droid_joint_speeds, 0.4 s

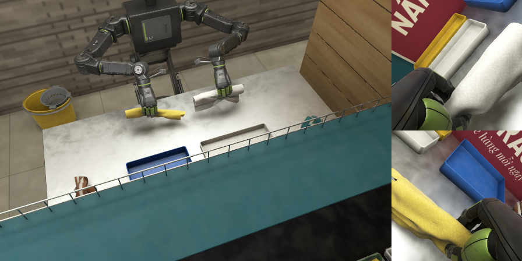R joints 89 41 -85 101 -123 78 -119, 564 -167 954, -1 -5 -100, 100 0 -1, 12, tips 16 34 124, 21 62 125, 4 61 125, -13 58 122, -27 59 110. L joints 80 43 -71 98 -126 76 -140, 587 186 968, 7 9 -99, -98 20 -5, 14, tips 16 -32 124, 21 -61 126, 4 -60 124, -13 -57 122, -28 -58 109. Torso joints 376. Base. Camera 1702 -321 2164, -61 20 -77, 34 94 -2

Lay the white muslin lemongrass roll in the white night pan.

[0.00, 0.00, 0.00, 0.00, 0.00, 0.00, 0.00, 1.00, 0.000, 0.000, 0.000, 0.000, 0.000, 0.000, 0.000, 0.000, 0.000, 0.000, 0.000, 0.000, 0.000, 0.000, 0.000, 0.00, 0.00, 0.00, 0.00, 0.00, 0.00, 0.00, 1.00, 0.000, 0.000, 0.000, 0.000, 0.000, 0.000, 0.000, 0.000, 0.000, 0.000, 0.000, 0.000, 0.000, 0.000, 0.000, 0.000, 0.005, 0.000, -0.001]
